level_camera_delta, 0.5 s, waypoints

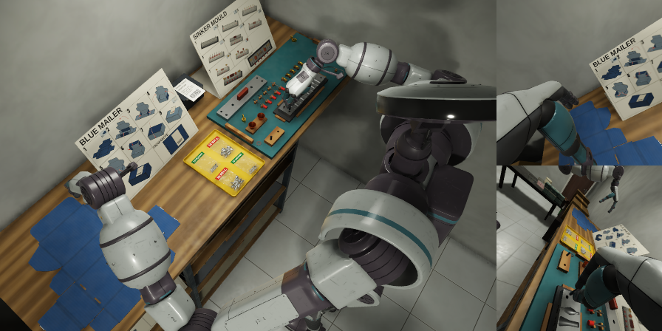R 210 1242 1094, -18 98 8, -77 -9 -63, 0, tips 21 48 153, 25 70 154, 9 55 79. L -410 1078 554, 0 100 0, 86 0 -52, 119, tips 21 13 152, 30 -130 154, 6 -130 154. Base. Camera 1342, 3 84 54, 100 -3 0

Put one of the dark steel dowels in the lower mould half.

R501504501501500500500t502511497i502490496m500500500 L500500500 B500500500
